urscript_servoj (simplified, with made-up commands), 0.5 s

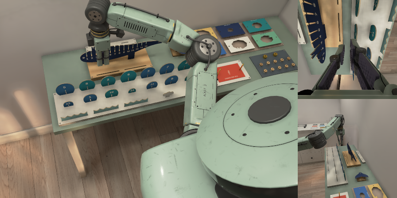R joints 31 105 -79 91 106 -101 -26, 730 149 139, 0 0 -100, -100 1 0, 12. Torso joints 556. Base. Camera 48 266 971, 47 -24 -85, -31 -94 9
servoj([0.5431, 1.8404, -1.3772, 1.5905, 1.8468, -1.7552, -0.4611])
rq_move(230)
set_torso([0.556])
set_base([0.000, 0.000, 0.0000])

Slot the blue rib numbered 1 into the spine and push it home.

servoj([0.4635, 1.7957, -1.4295, 1.8536, 1.8256, -1.6431, -0.1457])
set_base([0.000, 0.000, -0.0002])
